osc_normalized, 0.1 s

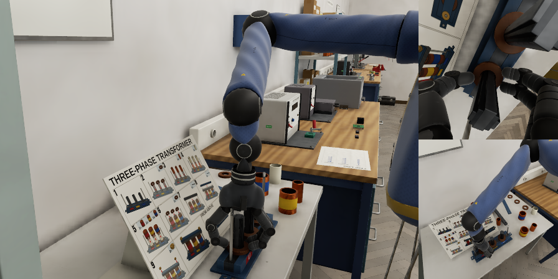R 488 165 42, 3 2 -100, -81 -58 -3, 48, tips 0 -37 161, 15 33 160, -15 33 160. Base. Camera 64 910 551, 55 -79 -26, -82 -57 1

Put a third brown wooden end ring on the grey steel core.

[0.000, 0.000, 0.000, 0.000, 0.000, 0.000, 0.41, 0.000, -0.013, 0.009, 0.000, 0.015, 0.003, 0.000, 0.015, 0.003, 0.000, 0.000, 0.000]
